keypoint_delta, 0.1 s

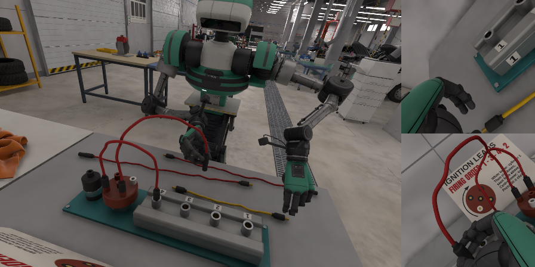R 50 341 472, 55 28 -79, -82 0 -57, 12, tips 16 34 124, 24 62 125, 5 60 125, -10 43 56, -22 42 51. L 324 449 418, 16 99 -4, 26 0 97, 32, tips 15 -23 124, 24 -70 125, 7 -71 125, -10 -40 66, -22 -39 60. Base. Camera 523, 6 48 88, 99 -11 0

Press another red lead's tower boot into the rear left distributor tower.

R492498456472528493490529509t503529487i497484494m500488495r500500500l501499501 L500500500t500500500l500500500
